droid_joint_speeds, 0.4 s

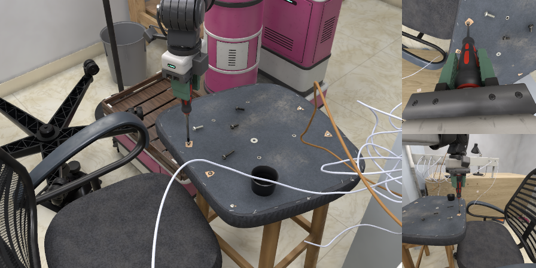R joints -37 97 113 113 0 -98 109, 548 453 833, -1 0 -100, -95 -30 1, 30. Camera 1015 1031 1399, -48 -55 -69, -75 67 -1

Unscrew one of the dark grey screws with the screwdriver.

[0.00, 0.00, 0.001, 0.001, -0.01, 0.00, -2.15, 1.00]
